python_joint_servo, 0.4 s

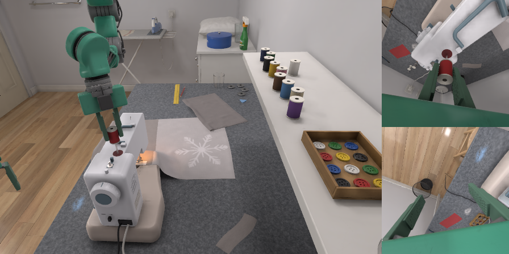R joints 1 -47 23 121 139 120 139, 228 -238 223, 0 0 -100, 0 100 0, 104. L joints -25 -46 64 94 37 -121 58, 363 90 347, 26 -3 -97, 13 99 0, 28. Torso joints 576. Base. Camera 936 -46 738, -69 47 -55, 58 81 -3
right.servo_j([0.009, -0.822, 0.401, 2.116, 2.429, 2.093, 2.420])
right.gripper.move(0.104)
left.servo_j([-0.431, -0.806, 1.115, 1.648, 0.643, -2.110, 1.006])
left.gripper.move(0.028)
torso.move(0.576)
base.move(0.000, 0.000, 0.000)

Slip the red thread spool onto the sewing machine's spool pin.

left.servo_j([-0.429, -0.801, 1.091, 1.644, 0.622, -2.072, 0.985])
left.gripper.move(0.000)
